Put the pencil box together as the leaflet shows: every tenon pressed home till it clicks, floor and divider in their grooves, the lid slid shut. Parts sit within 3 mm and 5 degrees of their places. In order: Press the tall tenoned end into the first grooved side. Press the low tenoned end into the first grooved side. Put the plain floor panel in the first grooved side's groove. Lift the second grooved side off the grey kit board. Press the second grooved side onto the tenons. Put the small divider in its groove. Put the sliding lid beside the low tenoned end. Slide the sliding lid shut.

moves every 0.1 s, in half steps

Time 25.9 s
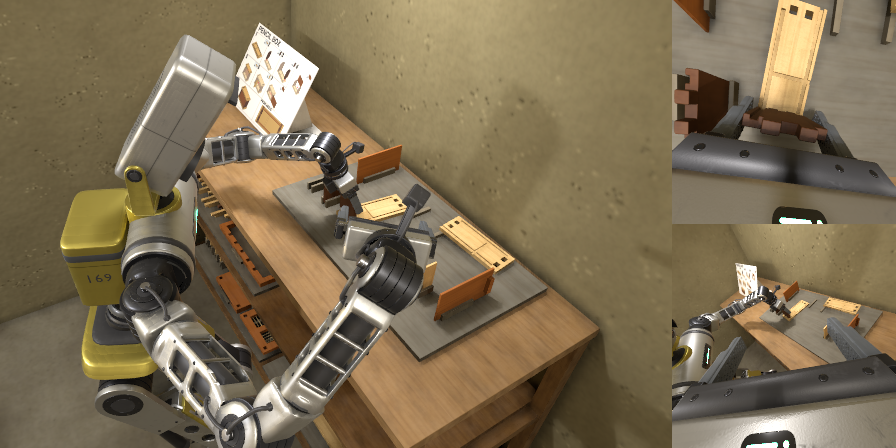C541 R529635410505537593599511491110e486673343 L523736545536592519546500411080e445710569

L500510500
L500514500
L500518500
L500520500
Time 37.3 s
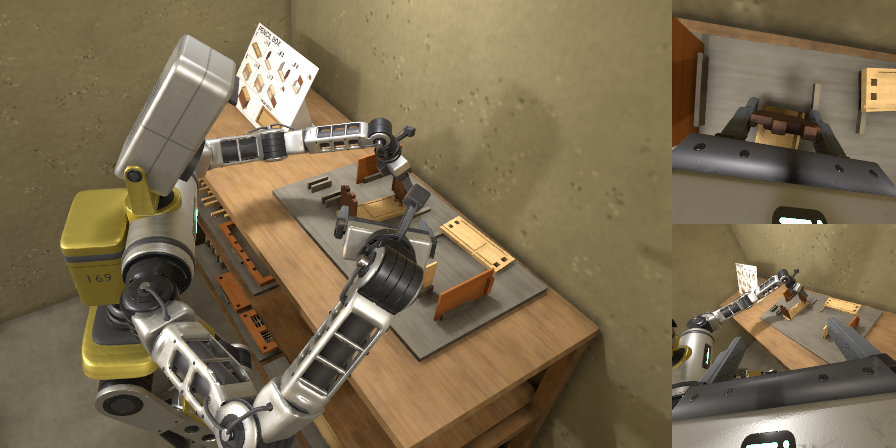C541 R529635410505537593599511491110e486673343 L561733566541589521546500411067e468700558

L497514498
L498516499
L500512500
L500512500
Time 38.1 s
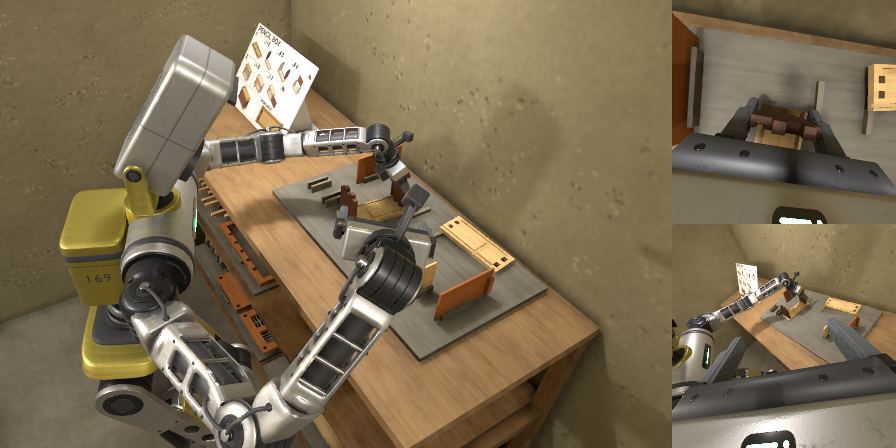C541 R528635410505537593599511491110e486673343 L560737566542588521546500411067e467702558

L500528500
L500528500
hold
hold
L500514500
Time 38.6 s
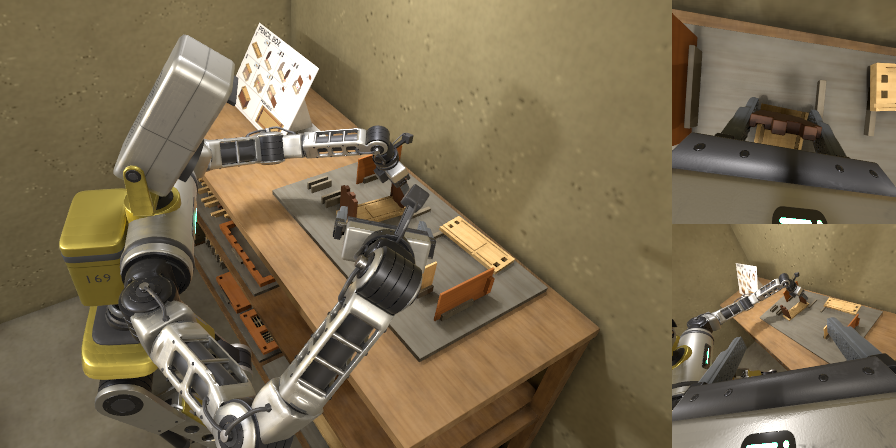C541 R528635410505537593599511491110e486673343 L560738566542588522546500411067e466702558

L500506500
L500500500
L500494500
L500492500
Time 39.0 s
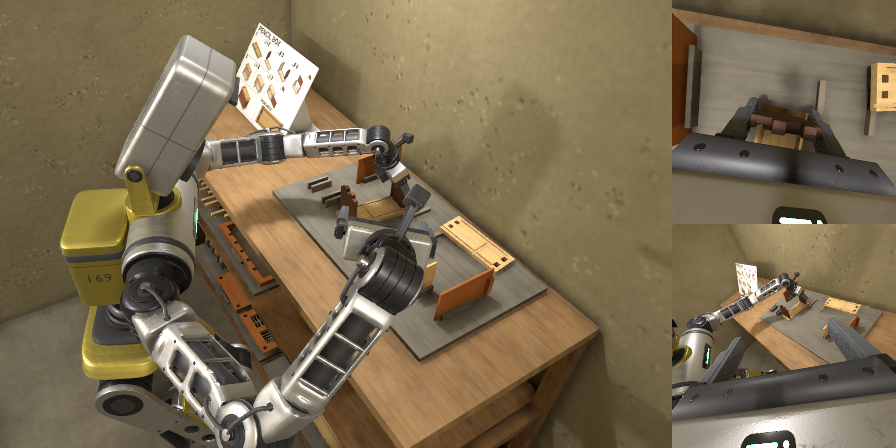C541 R529635410505537593599511491110e486673343 L560738566541589521546500411067e467702558

hold
hold
hold
L498506499
L498512499
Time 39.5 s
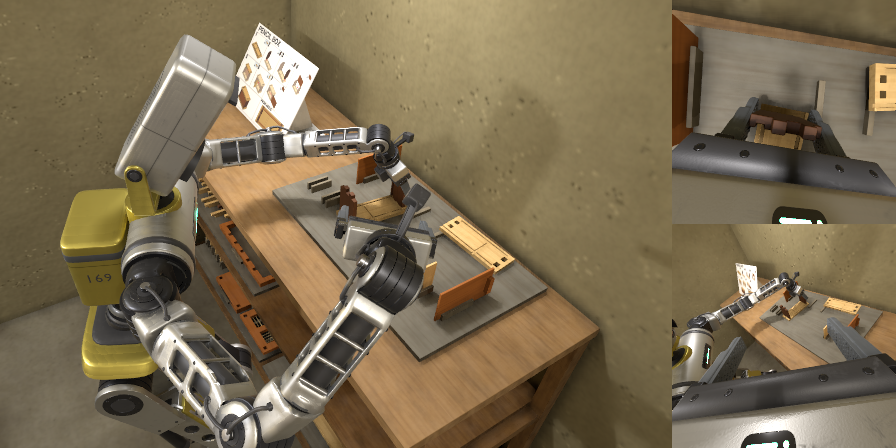C541 R528635410505537593599511491110e486673343 L560738566541589521546500411067e467702558

L500508500
L500502500
L500500500
L500500500500500500520
hold
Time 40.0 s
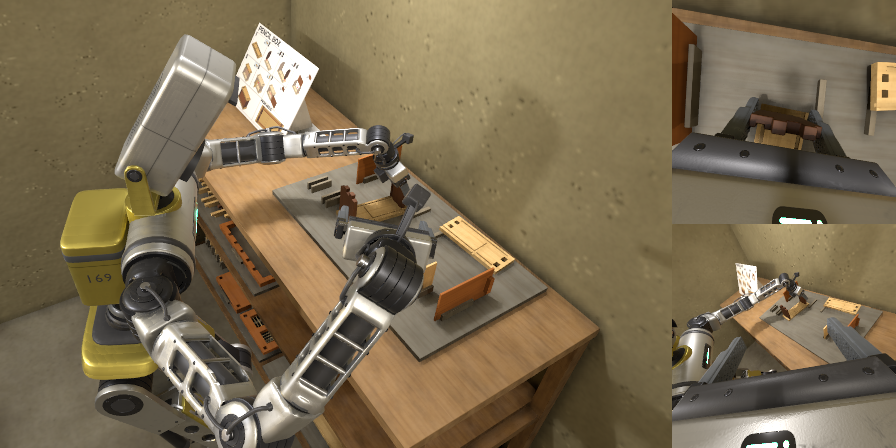C541 R529635410505537593599511491110e486673343 L560738566541589521546500411068e466702558

hold
hold
L500498500
L493486496
L486468492
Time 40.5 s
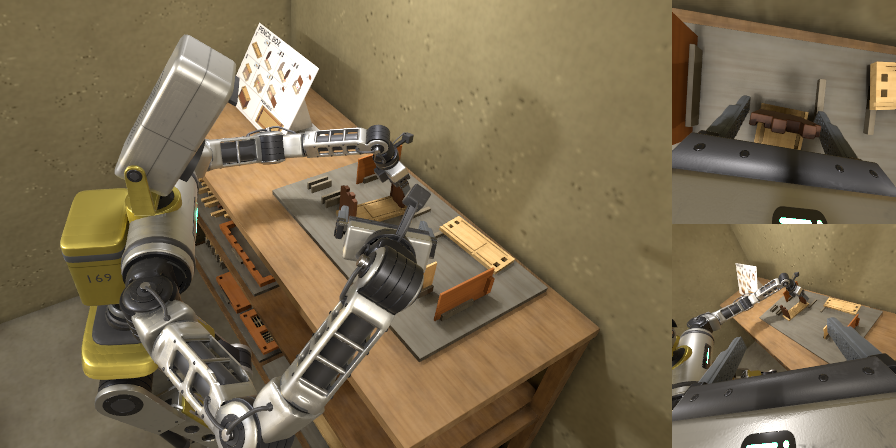C541 R529635410505537593599511491110e486673343 L560737566541589521546500411087e466702558

L476450489
L470438488
L469432494500498500500
L470434509499496502500
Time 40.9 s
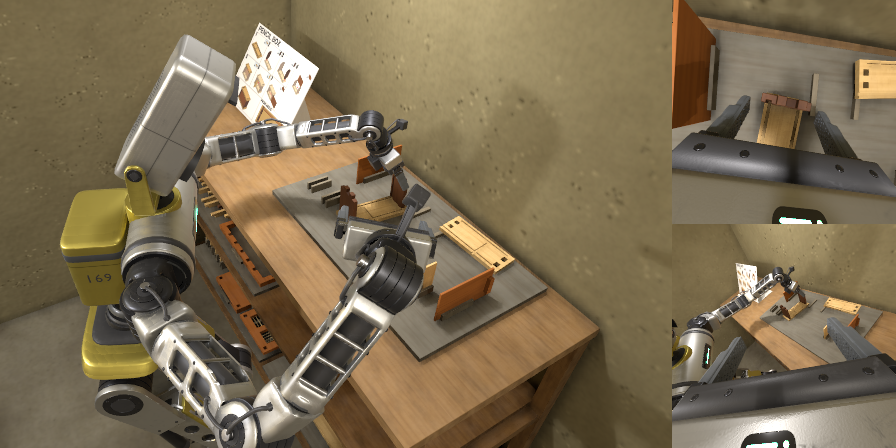C541 R528635410505537593599511491110e486673343 L554724564542588522546500411087e463698562

L470456543499494502500
L466482573499492502500
L464500590499492502500
L465506588500492500500
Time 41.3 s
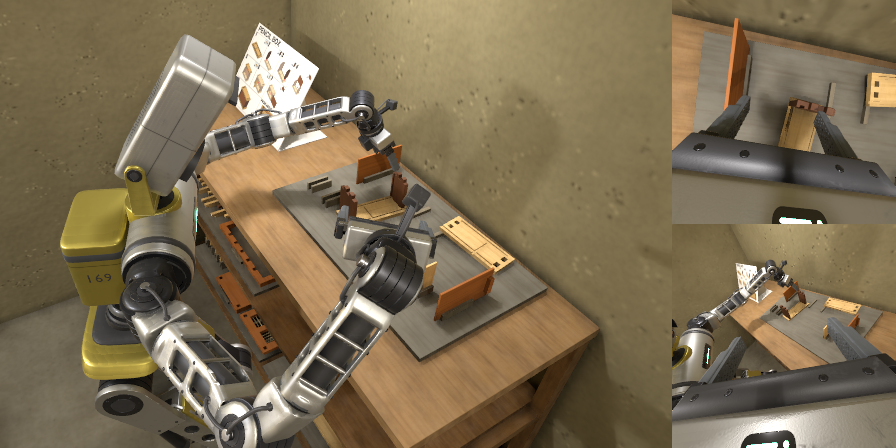C541 R528635410505537593599511491110e486673343 L546719577539589523551500414087e457695568

L466508582500492500500
L470510575500494500460
L478508556499494502460
L486504538500496500460
